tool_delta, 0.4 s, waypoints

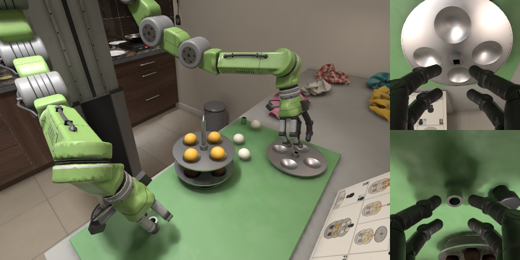R -115 443 309, 26 93 27, -72 0 70, 34, tips 19 -25 147, 18 25 147, -18 26 147, -18 -26 147. L 328 412 551, 26 91 -32, 78 0 63, 35, tips 19 25 147, 18 -26 147, -18 -25 147, -18 25 146. Base. Camera 503, -2 55 84, 100 3 0

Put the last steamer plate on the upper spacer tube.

R499500517500500500478t500513500i500488500m500488500r500512500 L500500500t500500500i500500500m500500500r500500500 B500500500
